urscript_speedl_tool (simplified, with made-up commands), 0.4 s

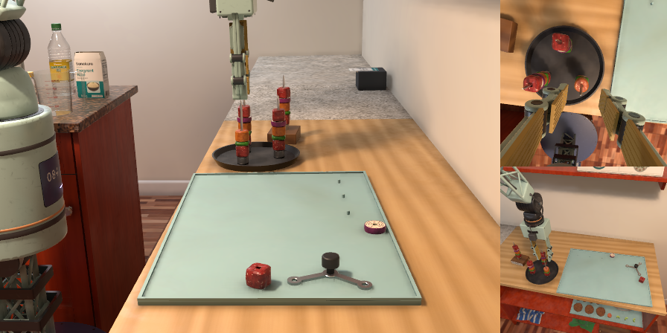R -28 233 1366, 1 100 0, -8 0 -100, 54. Base. Camera 1308, -1 30 95, 100 3 0

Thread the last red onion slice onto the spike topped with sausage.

speedl(in_tool([0.111, 0.167, 0.005, 0.00, 0.00, 0.00]), a=5)
rq_move(176)
set_base([0.000, 0.000, 0.000])
